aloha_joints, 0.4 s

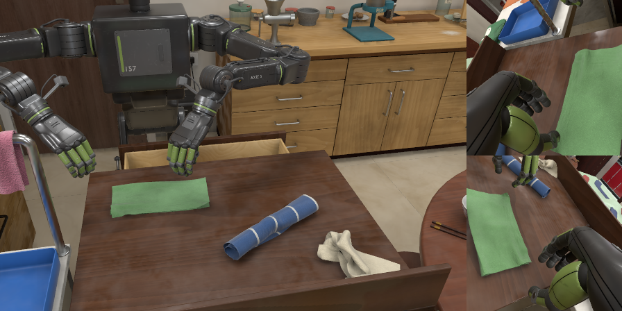R joints 102 61 -103 108 102 -44 0, 480 -174 916, -4 15 -99, 69 71 8, 36, tips 15 21 124, 21 73 126, 4 72 125, -12 73 122, -28 75 109. L joints 83 41 -79 103 79 -61 13, 506 76 905, 0 0 -100, -64 77 0, 36, tips 15 -21 124, 21 -72 126, 4 -72 125, -12 -73 122, -27 -74 109. Torso joints 331. Base. Camera 1383 11 1496, -82 17 -54, 20 98 1
[1.453, 0.712, -1.377, 1.795, 1.374, -1.068, 0.221, 0.38, 0.015, -0.021, 0.124, 0.021, -0.072, 0.126, 0.004, -0.072, 0.125, -0.012, -0.073, 0.122, -0.027, -0.074, 0.109, 1.776, 1.062, -1.795, 1.892, 1.788, -0.767, -0.007, 0.38, 0.015, 0.021, 0.124, 0.021, 0.073, 0.126, 0.004, 0.072, 0.125, -0.012, 0.073, 0.122, -0.028, 0.075, 0.109, 0.331, 0.000, 0.000, 0.000]

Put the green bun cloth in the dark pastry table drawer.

[1.431, 0.685, -1.383, 1.780, 1.386, -1.045, 0.151, 0.87, 0.015, 0.003, 0.124, 0.021, -0.095, 0.126, 0.004, -0.097, 0.126, -0.012, -0.092, 0.122, -0.027, -0.096, 0.107, 1.751, 1.063, -1.790, 1.892, 1.771, -0.753, -0.007, 0.38, 0.015, 0.020, 0.124, 0.020, 0.073, 0.126, 0.004, 0.072, 0.125, -0.012, 0.073, 0.122, -0.028, 0.075, 0.109, 0.339, 0.000, 0.000, 0.000]
